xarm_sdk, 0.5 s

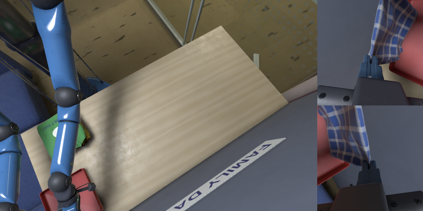R 754 -300 160, 73 -4 -69, 69 0 73, 3. L 753 -156 163, 70 -28 -66, -68 0 -73, 3. Base. Camera 721 253 993, -25 15 -96, 53 85 0
right.set_servo_cartesian([754.0, -300.0, 159.7, 133.3, 1.4, 88.3])
right.set_gripper_position(24)
left.set_servo_cartesian([753.4, -155.5, 163.0, -131.9, -11.0, -102.1])
left.set_gripper_position(30)
base.move(0.0, 0.0, 0.0)

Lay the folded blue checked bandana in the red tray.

right.set_servo_cartesian([692.6, -300.3, 132.6, 136.9, 1.4, 88.3])
right.set_gripper_position(53)
left.set_servo_cartesian([692.9, -155.4, 135.7, -135.5, -11.7, -101.4])
left.set_gripper_position(0)
base.move(0.0, 0.1, 0.0)
